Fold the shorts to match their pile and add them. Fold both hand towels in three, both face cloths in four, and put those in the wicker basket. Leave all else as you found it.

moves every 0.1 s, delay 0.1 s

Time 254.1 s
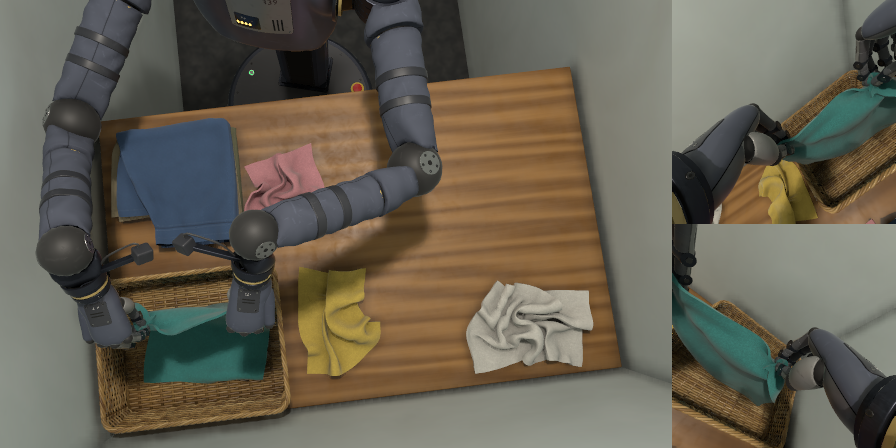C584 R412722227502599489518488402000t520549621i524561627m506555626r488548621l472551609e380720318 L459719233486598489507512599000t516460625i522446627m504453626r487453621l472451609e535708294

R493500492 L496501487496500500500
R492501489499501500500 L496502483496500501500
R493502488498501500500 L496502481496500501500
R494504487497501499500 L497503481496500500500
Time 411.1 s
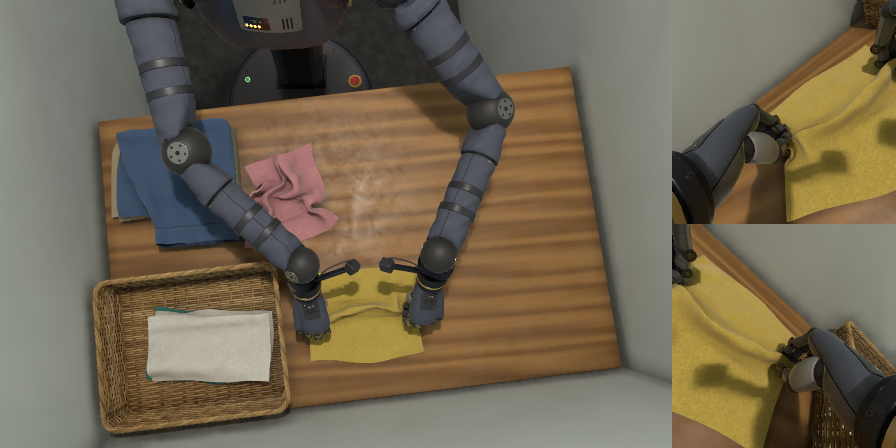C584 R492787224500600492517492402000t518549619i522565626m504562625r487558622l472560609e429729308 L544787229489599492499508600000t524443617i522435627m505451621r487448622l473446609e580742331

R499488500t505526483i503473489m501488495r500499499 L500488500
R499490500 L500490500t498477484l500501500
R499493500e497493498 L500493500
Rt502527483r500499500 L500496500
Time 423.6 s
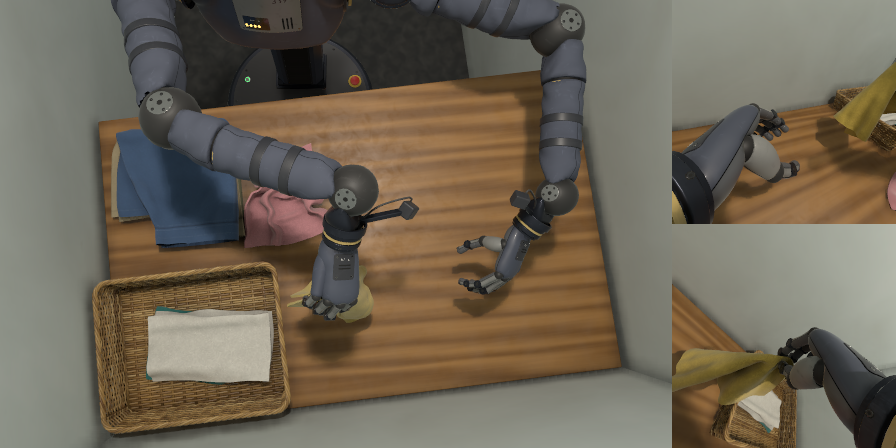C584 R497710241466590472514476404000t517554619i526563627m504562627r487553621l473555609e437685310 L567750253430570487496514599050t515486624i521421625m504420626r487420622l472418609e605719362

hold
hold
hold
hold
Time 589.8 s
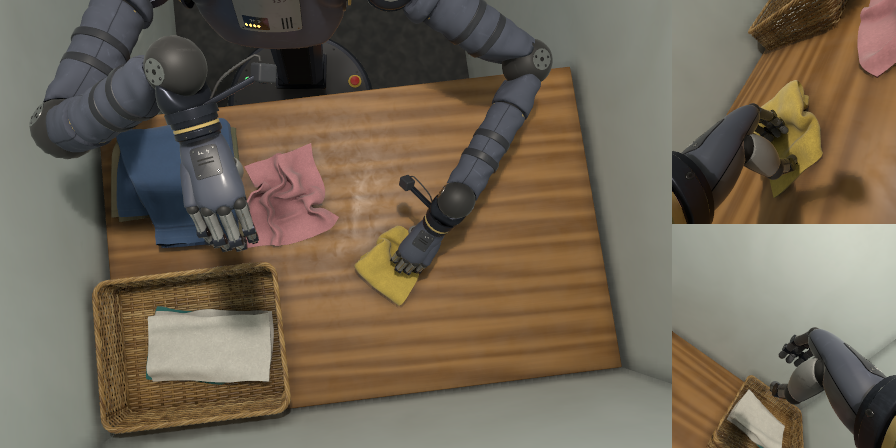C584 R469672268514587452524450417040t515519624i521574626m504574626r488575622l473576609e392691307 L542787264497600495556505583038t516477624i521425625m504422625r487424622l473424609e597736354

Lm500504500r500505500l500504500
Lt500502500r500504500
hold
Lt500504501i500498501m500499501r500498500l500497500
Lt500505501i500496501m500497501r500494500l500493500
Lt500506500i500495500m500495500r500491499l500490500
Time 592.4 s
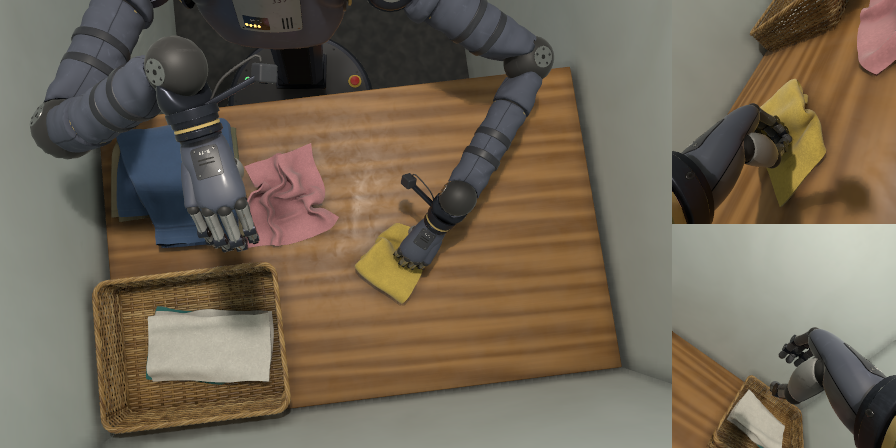C584 R469672268514587452524450417040t515519624i521574626m504574626r488575622l473576609e392691307 L542788264495600493556508582000t515447618i522443624m505445622r487442622l472440610e598736356

Lt500511507i499501502m499500503r500505500
Lt500509506i499502501r500506500l501506499
Lt500502503i500506500m500504501r500506500l501507499
Lt500497500i500507499m500505500r500506500
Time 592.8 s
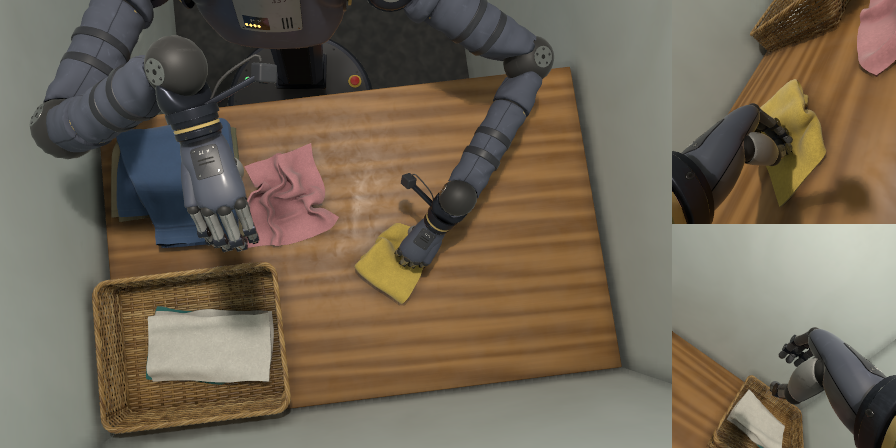C584 R469672268514587452524450417040t515519624i521574626m504574626r488575622l473576609e392691307 L542788264495600493556508582000t515456624i521444626m504445625r487448622l472447609e598736356

Li500507499m500505500
Li500508498m500506500
Lt501492498i499506498m501502499
Lt503475489i498515493m501506496
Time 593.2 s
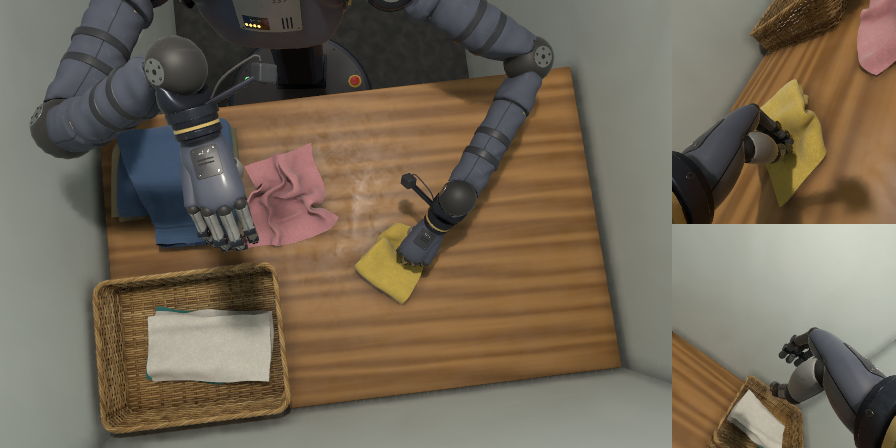C584 R469672268514587452524450417040t515519624i521574626m504574626r488575622l473576609e392691307 L542788264495600493556508582000t515457625i522448626m503450626r487453622l473451609e598736356

Lt506459477i497524488m501511493
Lt508455472i497526486m501512493
Lt508457473
Lm503511494
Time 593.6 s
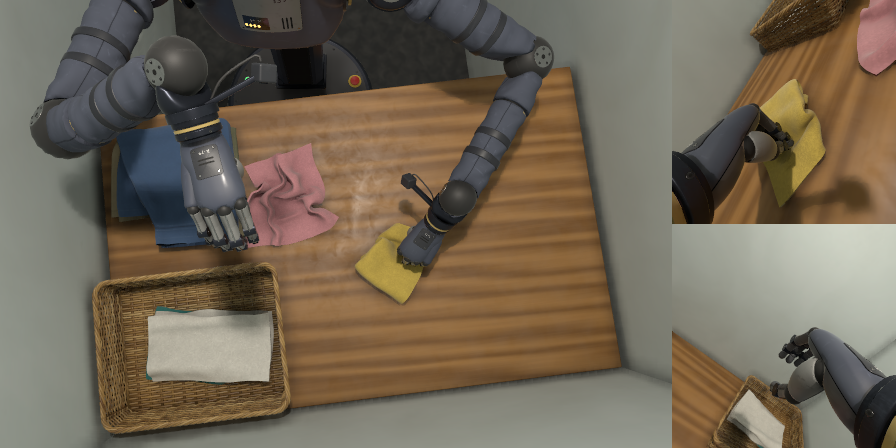C584 R469672268514587452524450417040t515519624i521574626m504574626r488575622l473576609e392691307 L542788264495600493556508582000t513449623i521451625m502451625r487453622l473451609e598736356

Li497523487
Lt508463475
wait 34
L500497501
L500495501
L500494500
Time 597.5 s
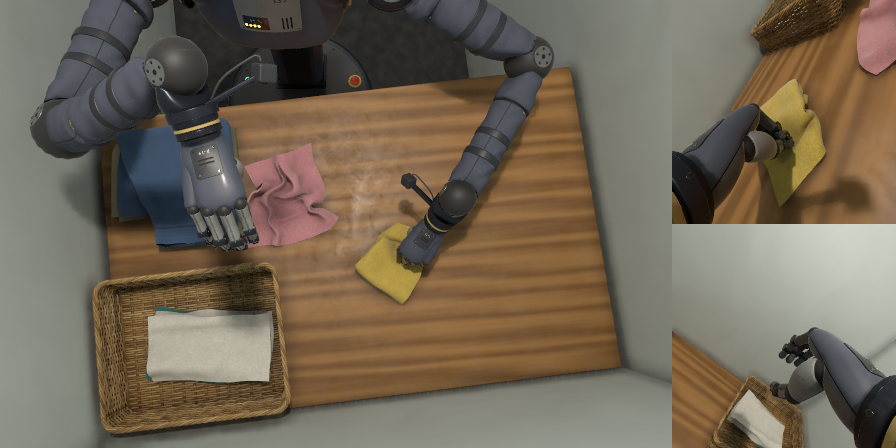C584 R469672268514587452524450417040t515519624i521574626m504574626r488575622l473576609e392691307 L542788264495600493556508582000t513448622i522451625m503450625r487453622l473451609e598736356

hold
hold
hold
Lt502499498i499504499m501502499r500496500l500496500
Lt502501498i500502499m500502499
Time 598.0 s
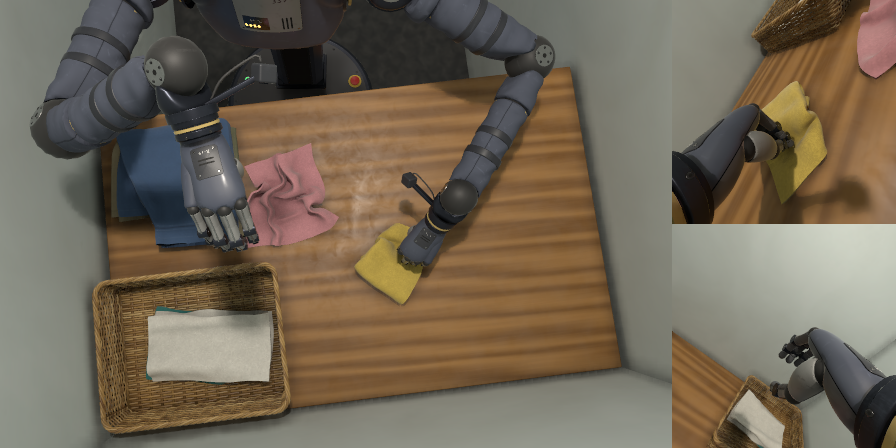C584 R469672268514587452524450417040t515519624i521574626m504574626r488575622l473576609e392691307 L542787264495600493556508582000t513448622i522451625m503450625r487453622l473451609e598735356

L500501500t501506500i501497501m499496501r500491501l498492502
L500502500t500522502i503483503m498482503r499480502l497482503
L500502500t500535502i502468502m499470502r499470501l498473502
Lt500537501i501468501m500470500r500471499l501472499
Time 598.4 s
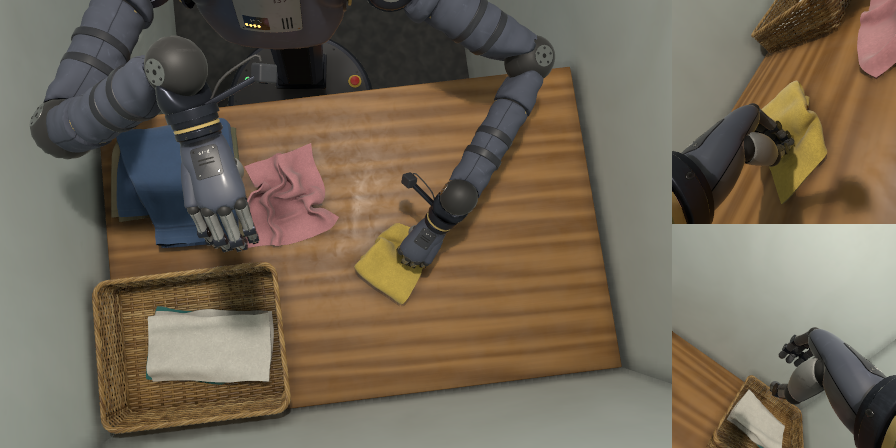C584 R469672268514587452524450417040t515519624i521574626m504574626r488575622l473576609e392691307 L542787264495600493556508582000t513456623i523445627m502445626r487443623l471442611e598736356

Li499481499m502481498l502482498
Lt501511499i498492497m502490498l502490498
Li498498498m501496499
hold
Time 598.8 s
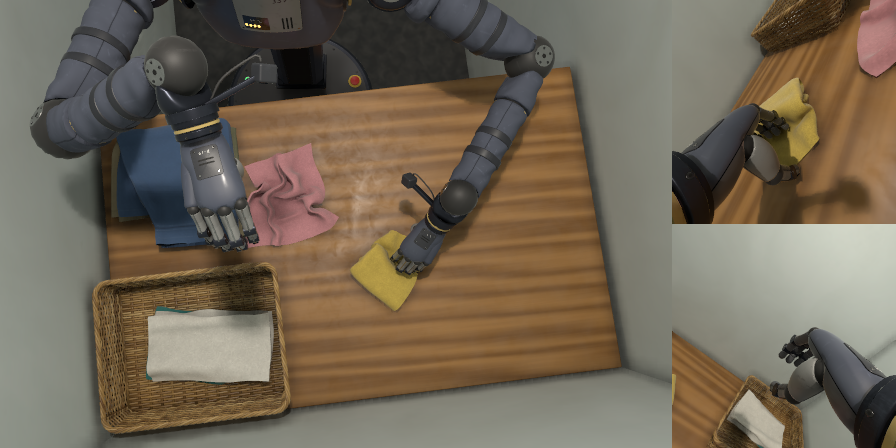C584 R469672268514587452524450417040t515519624i521574626m504574626r488575622l473576609e392691307 L542787264495600493556508582061t513492624i523416627m503416626r487415622l472415610e598736356

Lt501500501i498499499
L500501500m501500500l500499500
L500503500
hold
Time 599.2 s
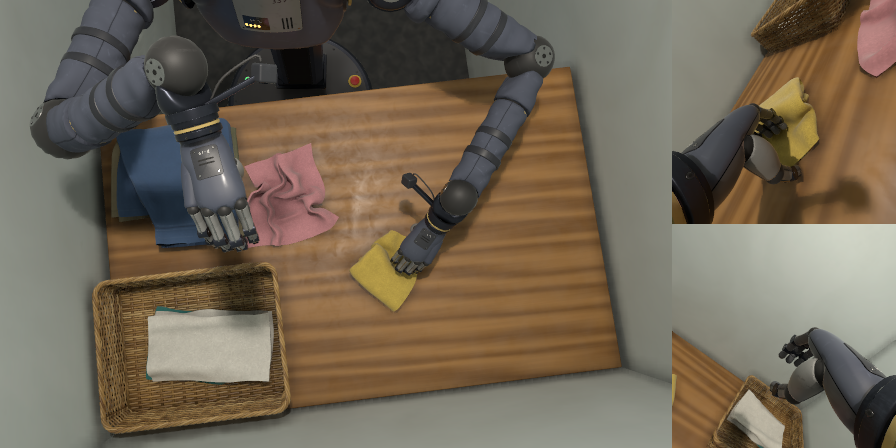C584 R469672268514587452524450417040t515519624i521574626m504574626r488575622l473576609e392691307 L542787264495600493556508582063t515492624i521415625m504414625r487415622l472412609e598736356

hold
hold
L499501501
L499503501
L500502500
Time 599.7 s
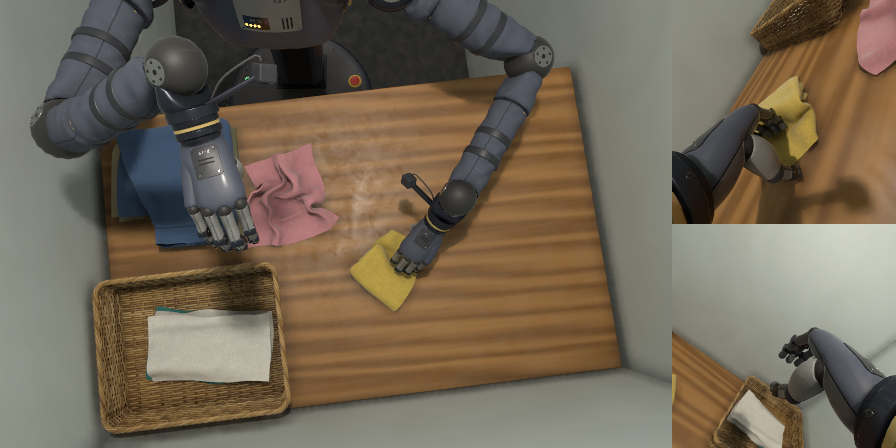C584 R469672268514587452524450417040t515519624i521574626m504574626r488575622l473576609e392691307 L542788264495600493556508582063t515492625i521415625m504414625r487415622l472412610e598736356

hold
hold
Lt500499500
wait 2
L500503501499500501500t500497500i500503500m500503500r500502500l500503500
Lt500490499i500506500r500506500l500506500
Lt501476497i500513499m500506499
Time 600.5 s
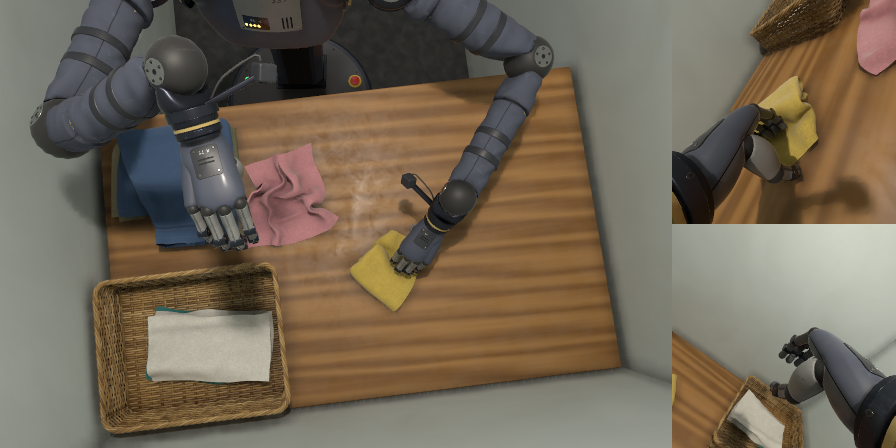C584 R469672268514587452524450417040t515519624i521574626m504574626r488575622l473576609e392691307 L542788264495600493556509582062t515492625i521415625m504415625r487415622l472413610e598736356

L500503500499500501500t503462491i500520497m500510498r500506500l500505499
Lt505455485i500525495m500516497r500506500l500506500
Lt503472490m500515498r500510500l500509500
L500499500498500500500t501489496i500511498r500509500l500509500
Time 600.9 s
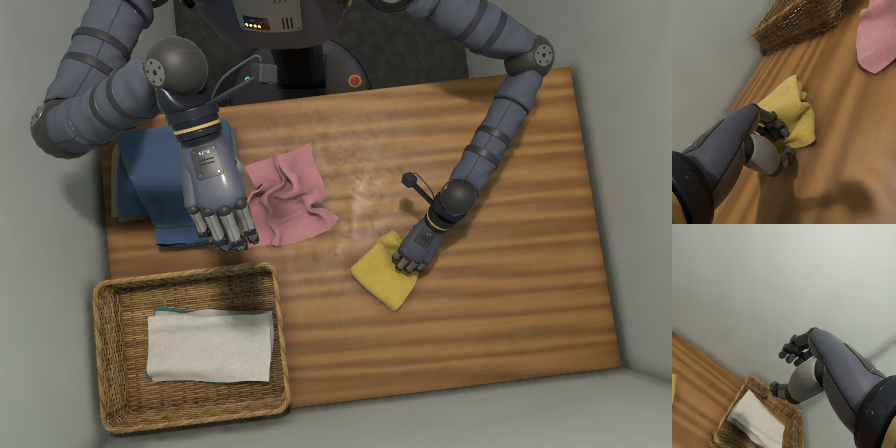C584 R469672268514587452524450417040t515519624i521574626m504574626r488575622l473576609e392691307 L542789265494600492556510582013t517458618i521434623m504426624r487422622l472420609e598736357

L500500500498500501500t499502501i500505499m500502500r500505500l500505500
Lt498515506i500498501m500497502r500499500l501500500
L500501500499500501500t497524507i500492502m500494502r500497500l500496500
L500500501t497521506i500493502m500497502r500499500l500499500
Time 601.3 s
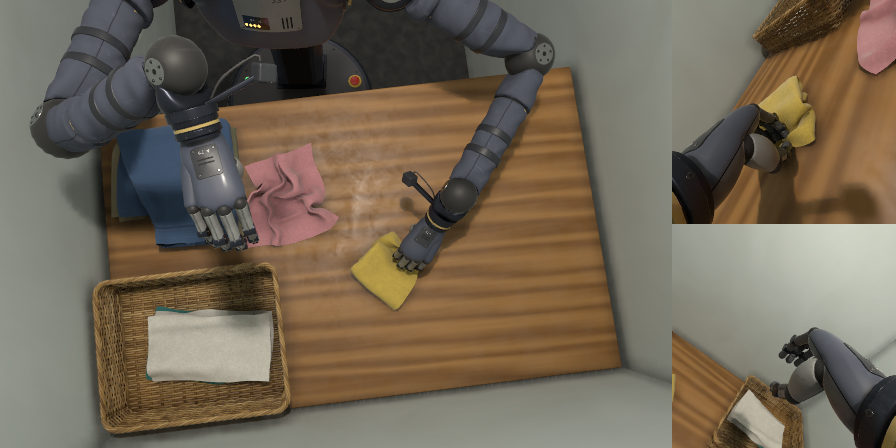C584 R469672268514587452524450417040t515519624i521574626m504574626r488575622l473576609e392691307 L542789264493599490556512582008t517457619i521436624m504432623r487430622l472428609e599736357

L500500501499500501500i500494501
L501501501499500501500t499505501i500502500m500503500r500504500l500504500
L501502501498500501500t500494499i500505499m500501499r500506500l500506500
L501502501498500501500t502482496i499511498m500504499
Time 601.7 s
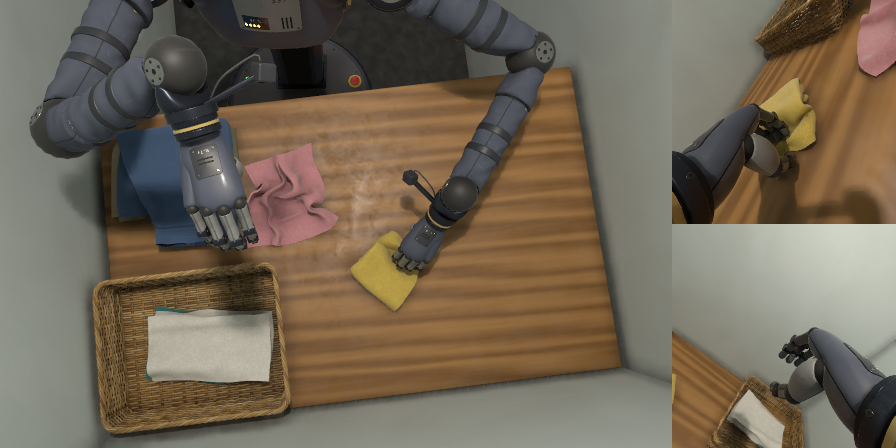C584 R469672268514587452524450417040t515519624i521574626m504574626r488575622l473576609e392691307 L542788265492599488556514582029t515473624i521429625m504430625r487429622l472427609e599736358

L501502500498500501500t503468488i499517495m500507497
L501502500498500502500t505462481i499520493m500511497r500502500l500502500
L500500500497500502500i500518493m500510497r500503500l500503500
L500500501496500502500t503474485i500519493m500509498r500503500l500504500
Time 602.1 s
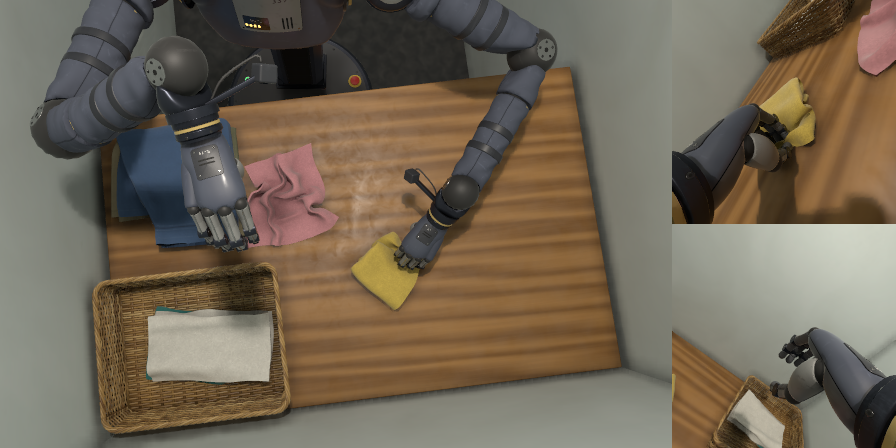C584 R469672268514587452524450417040t515519624i521574626m504574626r488575622l473576609e392691307 L542789265490598485555518581004t517456619i520438624m504435623r487434622l472432609e600735360

L500500501496500502500t503473484i500520492m500510497r500504500l500504500
L501500501496500503500t503473484i499521492r500504500l500503500
Lt503472483i498522491m501511496l501503500
Lr500503500
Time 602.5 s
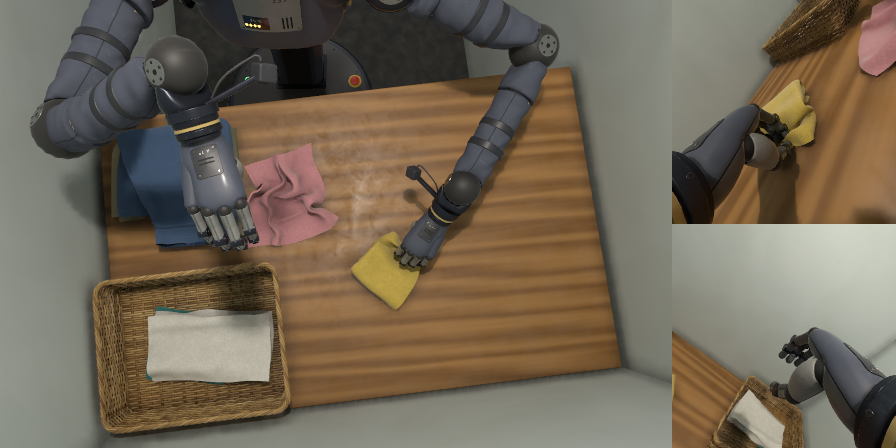C584 R469672268514587452524450417040t515519624i521574626m504574626r488575622l473576609e392691307 L542789265486597480554525580002t518454620i522437624m504437624r487439622l472437609e600735362

Li498523491m501511496l500502500
Lt503472483i500524491
Ll500501500
Lt503471482m501512495r500501500l500501500
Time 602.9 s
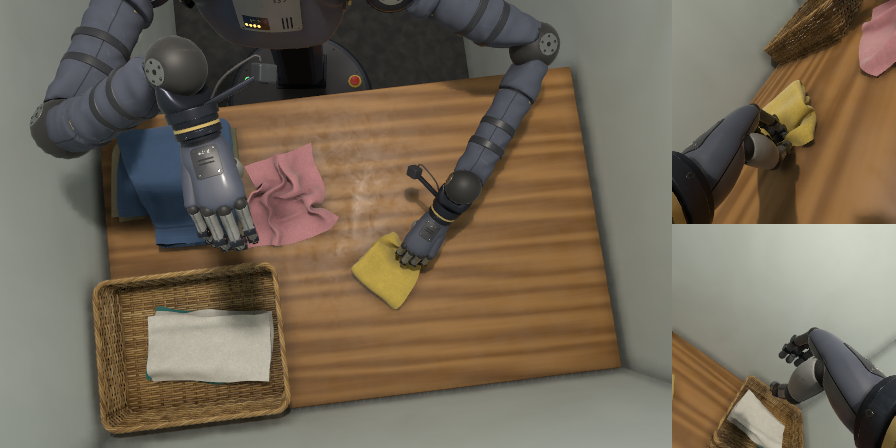C584 R469672268514587452524450417040t515519624i521574626m504574626r488575622l473576609e392691307 L543789265486597479554525580002t518454620i521438625m504437625r487441622l472439609e601735362

Lt503470481i498525490r500502500l500502500
Lm500513495
hold
Lt501470481i490522490r500502500l500502500
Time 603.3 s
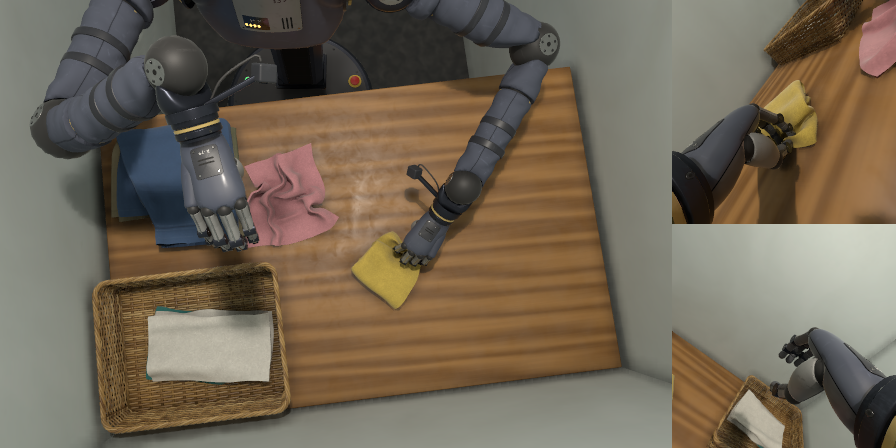C584 R469672268514587452524450417040t515519624i521574626m504574626r488575622l473576609e392691307 L542789265486597479554525580000t519453620i531442625m504440624r487443622l472441609e601735362

Li489519491m501512495
Lt505470481
Li492521490r500501499
Li489519492r500501499l500501500
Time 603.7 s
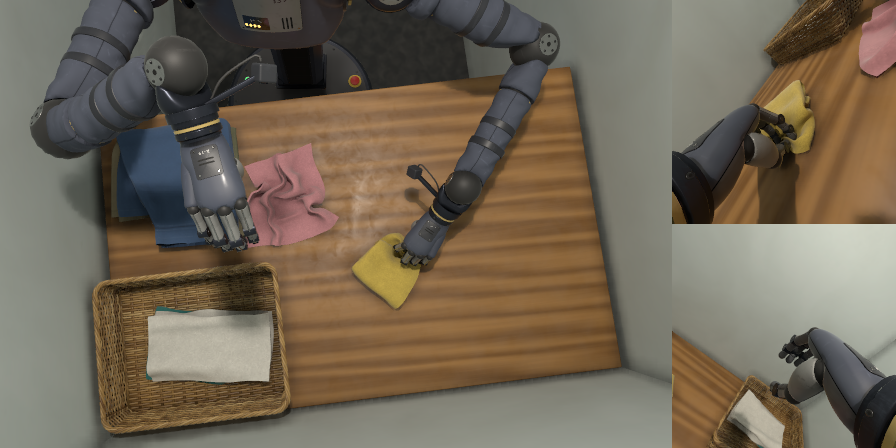C584 R469672268514587452524450417040t515519624i521574626m504574626r488575622l473576609e392691307 L543789265486597479554525580000t516451620i531444624m503439625r487445622l472443609e601735362

Lt506471481i491521491m501514495r500501500
Li498524489
Lr500501500l501501500
Lt509470481m503517493r500502500l501502500
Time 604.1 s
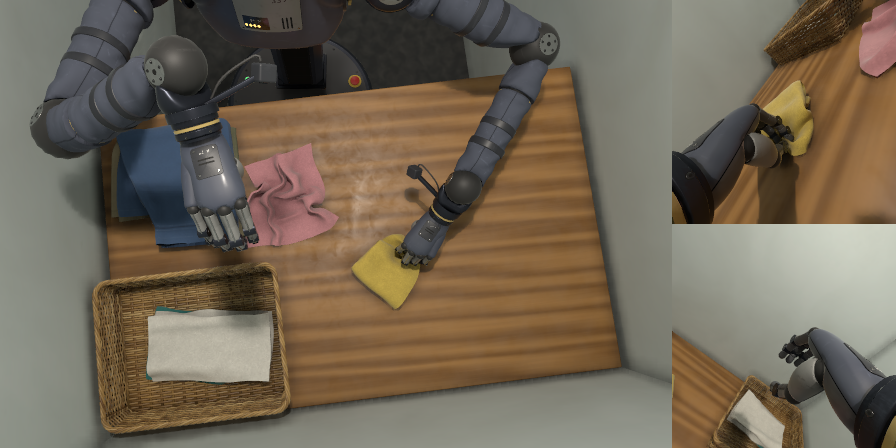C584 R469672268514587452524450417040t515519624i521574626m504574626r488575622l473576609e392691307 L543789265486597479554525580000t512451620i524443625m502437626r487446622l472444609e601735362

hold
Ll500501500
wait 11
L500498500
L499494500499500501500
L499489499498500501500
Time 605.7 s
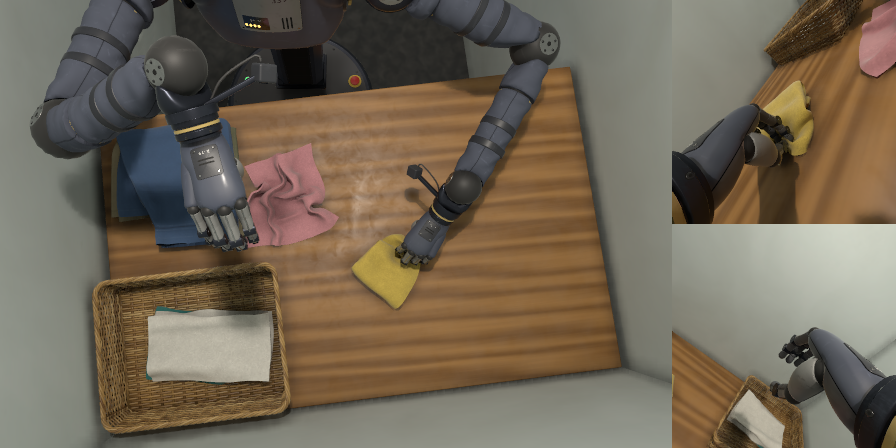C584 R469672268514587452524450417040t515519624i521574626m504574626r488575622l473576609e392691307 L543788265486597479554525580000t512450620i524443625m503437627r487447622l473446609e601735362

L499486499498500501500
L499484498497500502500
L498484498
L498485497498500501500
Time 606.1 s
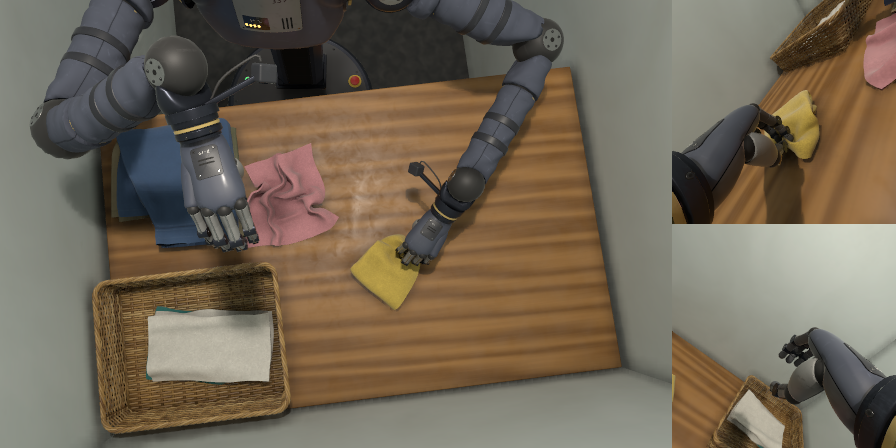C584 R469672268514587452524450417040t515519624i521574626m504574626r488575622l473576609e392691307 L542782264483595475554530579000t512450620i524443625m503437627r487447622l473446609e602733363

L498485496498500502500
L498485496498500502500
L497485495498500501500
L496486495498500501500
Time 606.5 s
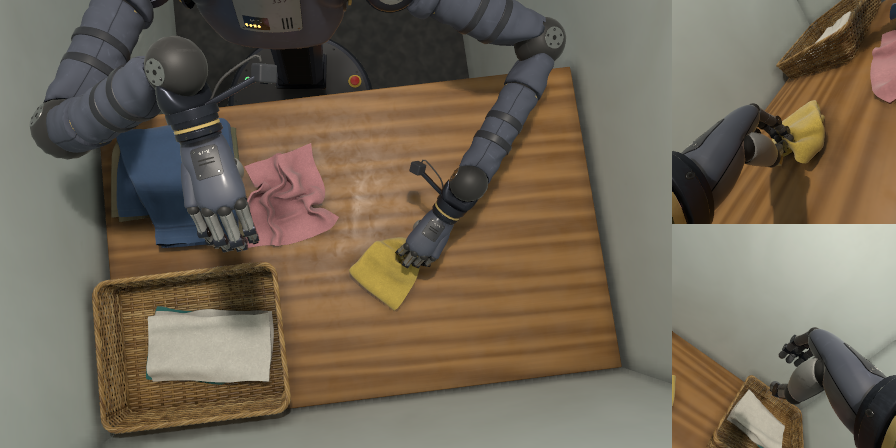C584 R469672268514587452524450417040t515519624i521574626m504574626r488575622l473576609e392691307 L541776262481594473553533578000t512450620i524443625m503437627r487447622l473446609e602731363

L495486494498500502500
L495486494
L496487493498500501500
L497489495
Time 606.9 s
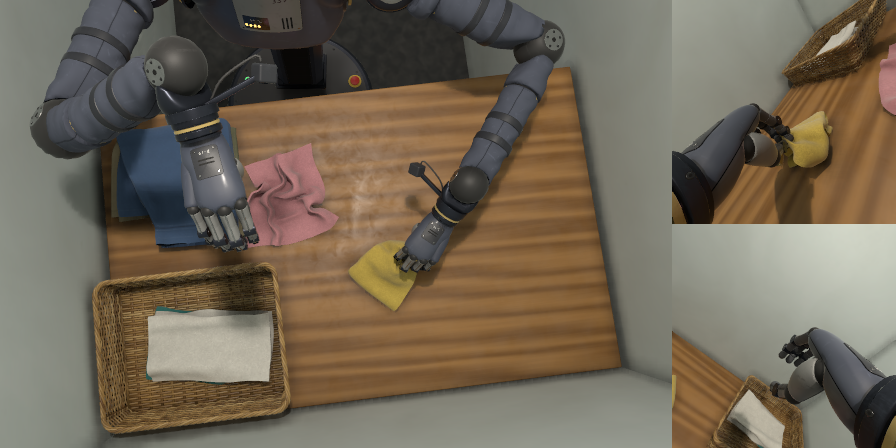C584 R469672268514587452524450417040t515519624i521574626m504574626r488575622l473576609e392691307 L539770260480593470552536577000t512450620i524443625m503437627r487447622l473446609e601732361

L498492496
hold
hold
hold
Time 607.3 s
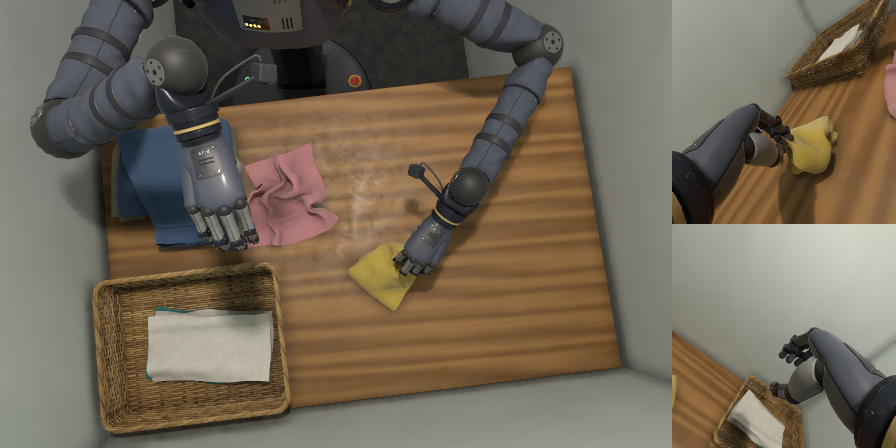C584 R469672268514587452524450417040t515519624i521574626m504574626r488575622l473576609e392691307 L538767258479593469552537577000t512450620i524443625m503437627r487447622l473446609e601732360

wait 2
L500503502
L501507503
L503510505501500499500
L504513506
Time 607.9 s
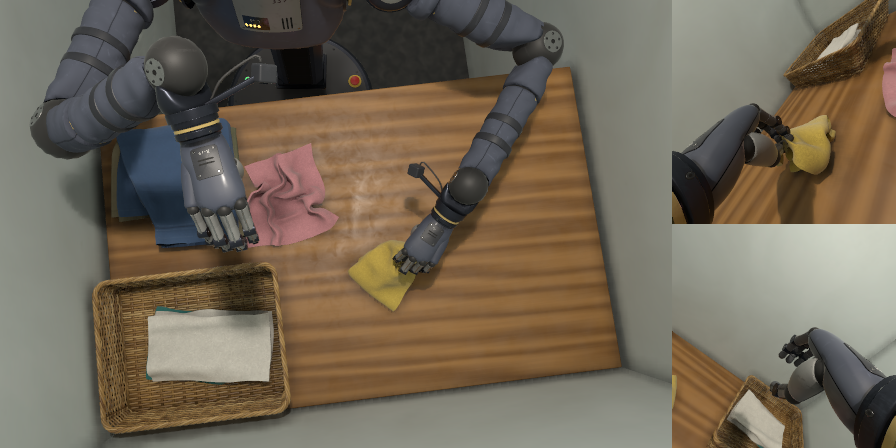C584 R469672268514587452524450417040t515519624i521574626m504574626r488575622l473576609e392691307 L539769259479593470552537577000t512450620i524443625m503437627r487447622l473446609e601732361

L504515507502500499500
L505515507502500499500
L505514506502500498500
L504514507502500498500
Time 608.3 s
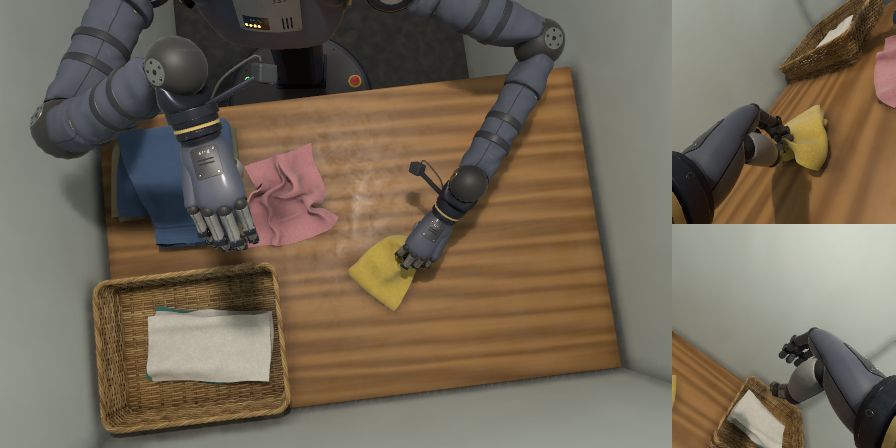C584 R469672268514587452524450417040t515519624i521574626m504574626r488575622l473576609e392691307 L541775262481594472553534578000t512450620i524443625m503437627r487447622l473446609e602732363

L504514508503499498500
L505514508503499498500
L505514508503499498500
L505512508503498498500
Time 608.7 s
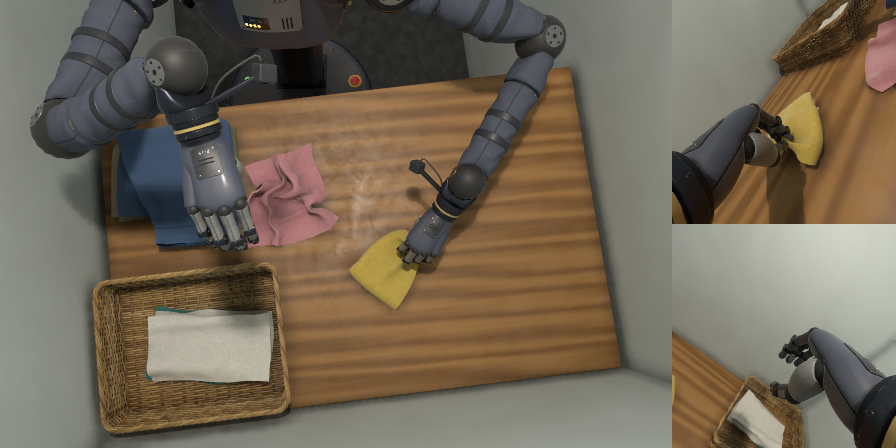C584 R469672268514587452524450417040t515519624i521574626m504574626r488575622l473576609e392691307 L543782265484596476553529580000t512450620i524443625m503437627r487447622l473446609e602731364

L504509507503498498500
L503507505503498498500
L502504503502499499500
hold
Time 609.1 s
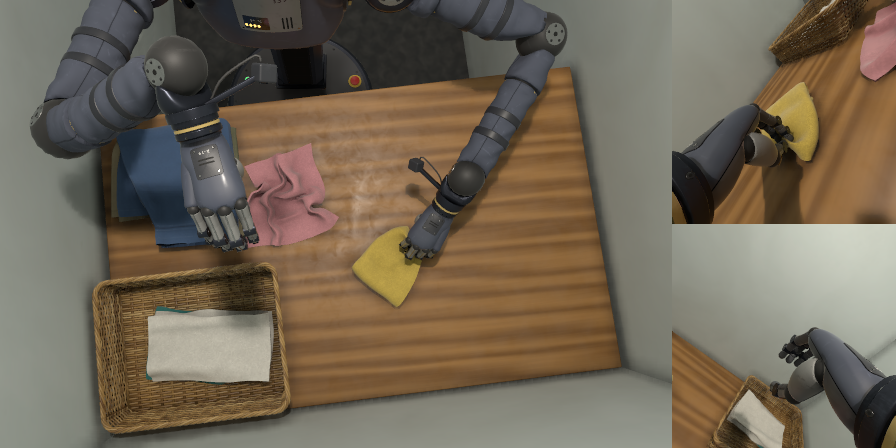C584 R469672268514587452524450417040t515519624i521574626m504574626r488575622l473576609e392691307 L545785268487597479551524582000t512450620i524443625m503437627r487447622l473446609e603731365

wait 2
L500499500t508474484i495521490m501516493r500499500l500499500
L501499501t505489495i496512495m501511496r500496500l500496500
L501499502t503514503i497497499m501500498r501492499l500489500
L501499503501499499500t502516504i496497500m501503498l500494500
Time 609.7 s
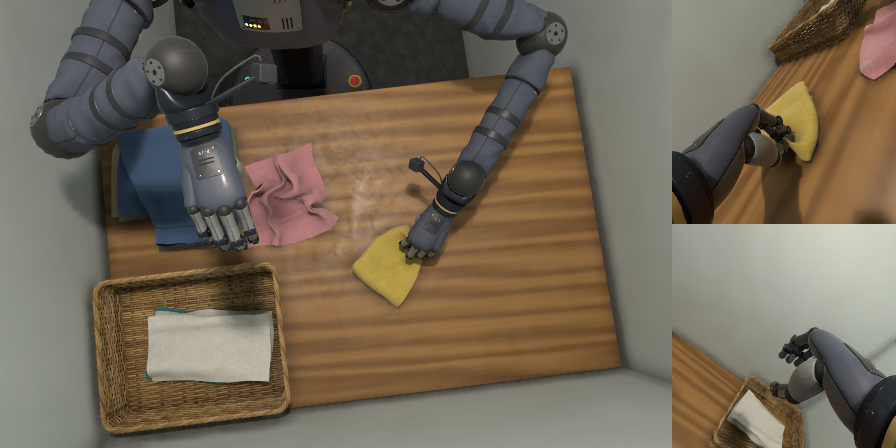C584 R469672268514587452524450417040t515519624i521574626m504574626r488575622l473576609e392691307 L545785268487597479551524582000t513450620i526443625m503436627r487446622l473444609e603731366

Lt504528504i497488500m502495498r501491499l500489500
L501499502t504518503i497493501m501500499r500496500l500497500
L501499502t501515501i497484500m501492499r500489501l500491500
L501499502501499500500t500502500i497490500m501498499r499495501l500495500
